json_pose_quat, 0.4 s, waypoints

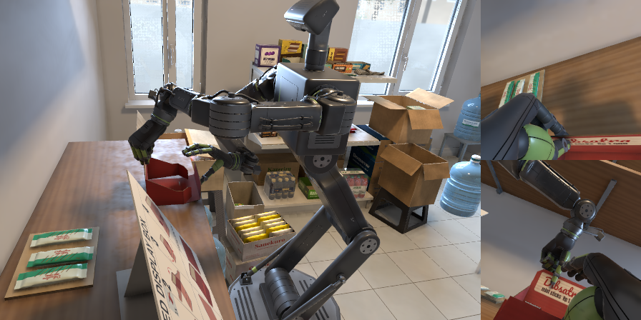R 397 18 90, 86 37 -36, 38 1 92, 96, tips 14 -10 124, 21 105 124, 4 105 125, -12 105 122, -27 102 104. L 555 41 132, -4 -14 -99, -89 -45 10, 0, tips 14 -41 124, 17 -51 125, 6 -45 63, -10 -43 56, -22 -42 51. Base. Camera 500 1037 597, -22 -88 -42, -98 21 7
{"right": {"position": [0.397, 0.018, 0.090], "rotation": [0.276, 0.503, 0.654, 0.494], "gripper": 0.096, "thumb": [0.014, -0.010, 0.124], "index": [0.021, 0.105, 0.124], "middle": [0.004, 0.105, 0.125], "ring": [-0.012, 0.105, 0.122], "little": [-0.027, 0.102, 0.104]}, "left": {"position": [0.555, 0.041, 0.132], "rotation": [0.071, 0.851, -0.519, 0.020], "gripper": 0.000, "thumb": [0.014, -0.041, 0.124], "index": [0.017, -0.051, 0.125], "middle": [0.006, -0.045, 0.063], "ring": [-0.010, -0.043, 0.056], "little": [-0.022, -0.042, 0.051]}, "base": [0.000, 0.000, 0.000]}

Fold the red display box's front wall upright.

{"right": {"position": [0.402, 0.020, 0.097], "rotation": [0.355, 0.490, 0.609, 0.512], "gripper": 0.095, "thumb": [0.014, -0.005, 0.125], "little": [-0.028, 0.104, 0.102]}, "left": {"position": [0.533, 0.041, 0.126], "rotation": [0.035, 0.847, -0.526, 0.073], "thumb": [0.027, -0.075, 0.105], "index": [0.024, -0.019, 0.107], "ring": [-0.011, -0.043, 0.056], "little": [-0.021, -0.041, 0.052]}}
